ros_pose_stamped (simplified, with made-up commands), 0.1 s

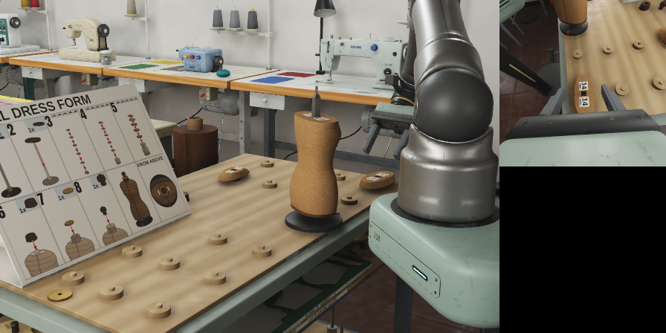R -103 -519 93, 58 41 -70, 58 -81 0, 70. Base. Camera 580 881 492, -24 -93 -27, -97 25 -1
pose: {position: {x: -0.1025, y: -0.5188, z: 0.0929}, orientation: {x: -0.879, y: -0.281, z: -0.366, w: 0.118}}
gripper: {position: 0.0704}
base: {forward: 0.0000, left: 0.0000, turn_left: 0.000}

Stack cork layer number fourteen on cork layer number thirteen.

pose: {position: {x: -0.1067, y: -0.5213, z: 0.0843}, orientation: {x: -0.883, y: -0.273, z: -0.366, w: 0.111}}
